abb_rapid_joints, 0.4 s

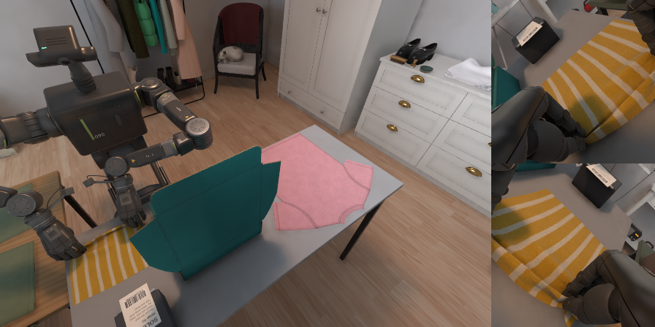R joints -43 122 28 129 43 -37 82, 446 -244 15, -1 5 -100, 98 21 0, 0, tips 15 42 125, 22 52 126, 4 50 125, -12 47 122, -27 49 109. L joints 90 14 -95 112 40 -83 92, 447 -70 16, 2 -6 -100, -98 21 -4, 0, tips 15 -38 126, 22 -49 125, 4 -50 125, -12 -47 122, -28 -49 109. Torso joints 190. Base. Camera 1066 26 782, -59 39 -71, 57 82 -1
T_ROB_R: MoveAbsJ [-43.1,121.8,27.8,128.7,43.2,-37.0,81.5], vmax, fine, tool0;
T_ROB_R: g_MoveTo 0.0;
T_ROB_R: Set_thumb [14.7,42.4,124.6];
T_ROB_R: Set_index [21.8,52.3,126.3];
T_ROB_R: Set_middle [3.9,49.6,125.1];
T_ROB_R: Set_ring [-12.5,47.4,122.0];
T_ROB_R: Set_little [-27.2,48.7,109.4];
T_ROB_L: MoveAbsJ [89.8,13.5,-95.3,112.2,39.8,-83.0,91.8], vmax, fine, tool0;
T_ROB_L: g_MoveTo 0.0;
T_ROB_L: Set_thumb [14.8,-37.8,126.0];
T_ROB_L: Set_index [22.5,-48.8,125.1];
T_ROB_L: Set_middle [4.3,-50.1,125.2];
T_ROB_L: Set_ring [-12.2,-46.7,122.0];
T_ROB_L: Set_little [-27.6,-48.9,109.1];
Set_torso [189.5];
Set_base [0.0,0.0,0.0];

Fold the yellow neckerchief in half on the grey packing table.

T_ROB_R: MoveAbsJ [-38.3,122.9,26.3,128.3,49.2,-35.9,78.2], vmax, fine, tool0;
T_ROB_R: Set_thumb [23.0,91.3,90.2];
T_ROB_R: Set_index [17.8,20.9,109.0];
T_ROB_R: Set_middle [5.3,35.7,116.9];
T_ROB_R: Set_ring [-12.5,48.3,122.0];
T_ROB_R: Set_little [-27.5,49.5,109.4];
T_ROB_L: MoveAbsJ [91.4,13.6,-93.4,111.4,42.3,-83.5,90.0], vmax, fine, tool0;
T_ROB_L: Set_thumb [17.8,-65.2,115.1];
T_ROB_L: Set_index [19.8,-37.0,119.8];
T_ROB_L: Set_middle [4.3,-44.7,122.3];
T_ROB_L: Set_ring [-12.2,-47.4,122.0];
T_ROB_L: Set_little [-27.5,-49.6,109.0];
